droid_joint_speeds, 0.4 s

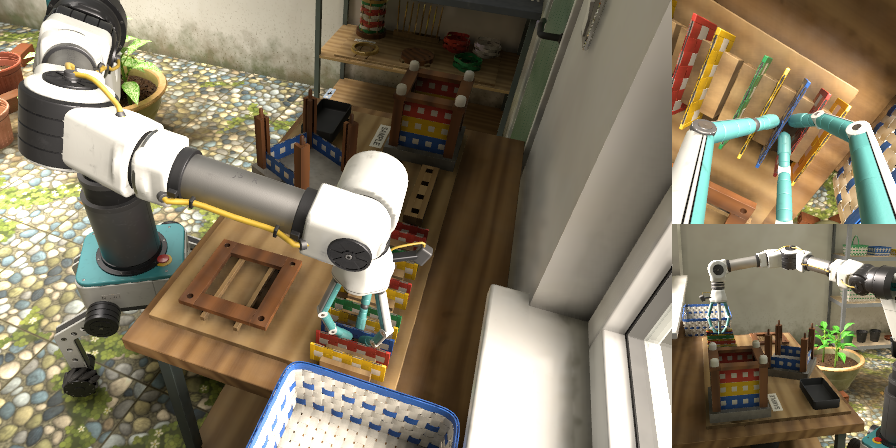R joints -15 102 9 62 -69 80 -86, 484 -691 827, 3 5 -100, -51 -86 -6, 13, tips 0 -13 200, 11 6 200, -12 7 200. Torso joints 214. Base. Camera 329 -1150 1481, 17 73 -67, 98 -19 5

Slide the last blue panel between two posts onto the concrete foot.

[0.00, 0.00, 0.00, 0.00, 0.00, 0.00, 0.00, 0.98, 0.000, 0.011, 0.001, -0.013, -0.005, 0.000, 0.012, -0.008, 0.000, 0.000, 0.000, 0.000, 0.000]
